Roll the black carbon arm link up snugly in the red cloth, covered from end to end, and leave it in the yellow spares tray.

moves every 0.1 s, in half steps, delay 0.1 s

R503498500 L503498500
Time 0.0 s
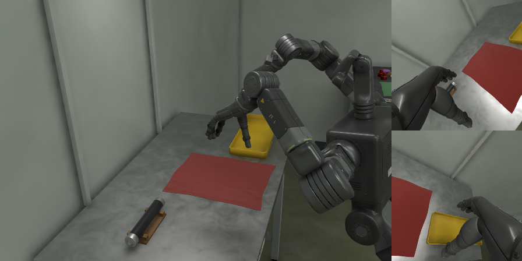C525 R556631594500600500424500565096t515488623i521606624m504606625r487607622l472604602e627606633 L522633506500600500576500435096t515512623i521394624m504394625r487393622l472396602e570627432

B499502505
B495505518
B490511535
B484516552
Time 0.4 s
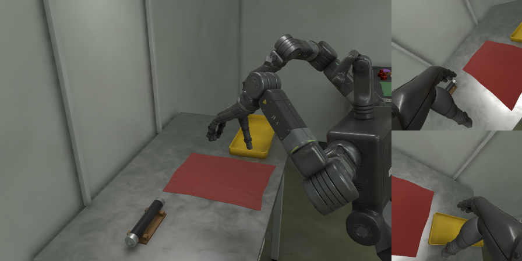C525 R553632587500600499421501561096t515488623i521606624m504606625r487607622l472604602e622606629 L524633498500600500579499439096t515512623i521394624m504394625r487393622l472396602e575627425

R504496492 B481519563
B479520569
B479520569
L502496509 B480519565
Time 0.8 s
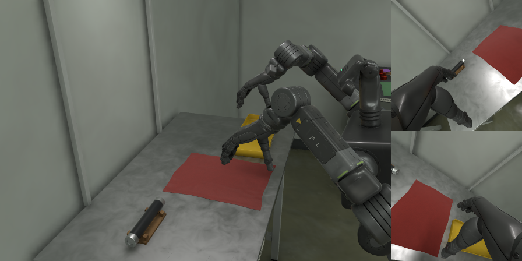C525 R546631556500600500411500545096t515488623i521606624m504606625r487607622l472604602e606606611 L535633463500600501589500455096t515512623i521394624m504394625r487393622l472396602e598627402

B484516555
B488512540
B494507522
hold
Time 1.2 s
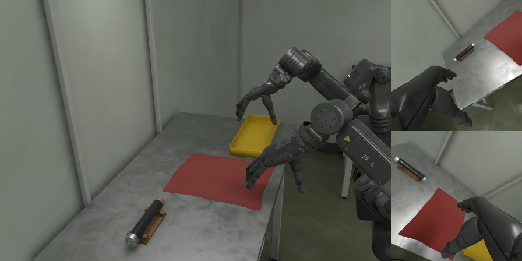C525 R546631535500600500406500534096t515488623i521606624m504606625r487607622l472604602e598606599 L546633442500600501594500466096t515512623i521394624m504394625r487393622l472396602e616627390

hold
hold
hold
hold
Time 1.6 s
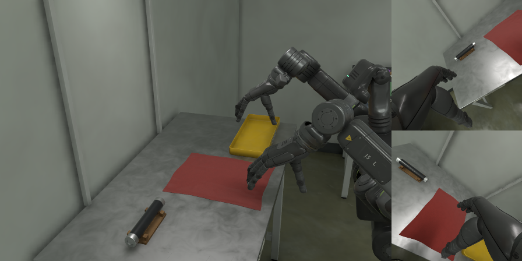C525 R545632537500600500406500534096t515488623i521606624m504606625r487607622l472604602e598606599 L545633443500600500594500466096t515512623i521394624m504394625r487393622l472396602e615627390

hold
hold
hold
hold
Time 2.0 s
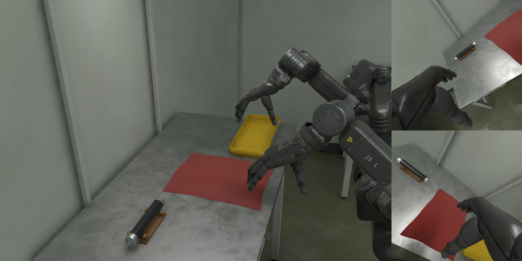C525 R545631536500600500406500534096t515488623i521606624m504606625r487607622l472604602e598606599 L545633443500600500594500466096t515512623i521394624m504394625r487393622l472396602e615627390

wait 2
L500498500
L494498499503500500500
L484502495508498501500
L471506487516496501500
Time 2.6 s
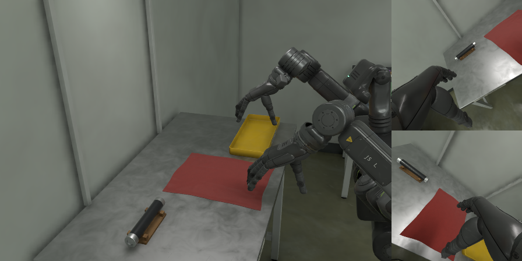C525 R545631536500600500406500534096t515488623i521606624m504606625r487607622l472604602e598606598 L544633442500600501594500466096t515512623i521394624m504394625r487393622l472396602e614628389

L455512479520496500500
L439518475524496499500e457552489
L424528474528496497500e444562491
L410540479529494496500e432570495
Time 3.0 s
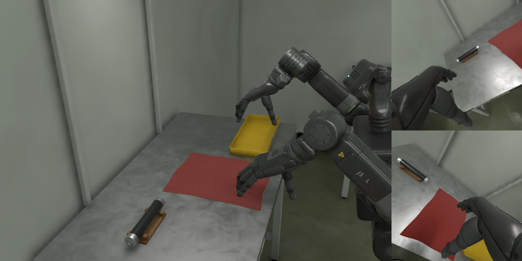C525 R545631536500600500406500534096t515488623i521606624m504606625r487607622l472604602e598606598 L535636439500599516595505469096t515512623i521394624m504394625r487393622l472396602e607637387

L396552487531494495500e427572502
L386564500530494493500e414572511
L377576516526496491500e406568524
L372584535520498490500e396564534
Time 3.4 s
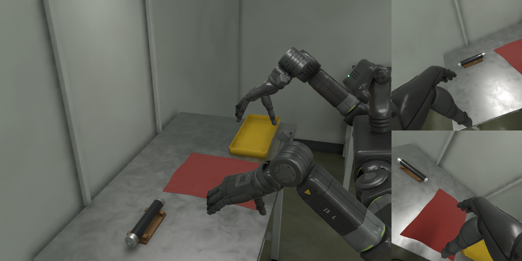C525 R545632536500600500406500534096t515488623i521606624m504606625r487607622l472604602e598606599 L515646437504593535596506474096t515512623i521394624m504394625r487393622l472396602e591651389

L370590556513500491500e396554547
L372590579506502491500e389536562
L379584596498502491500e390522573
L389578609491504494500e394512583
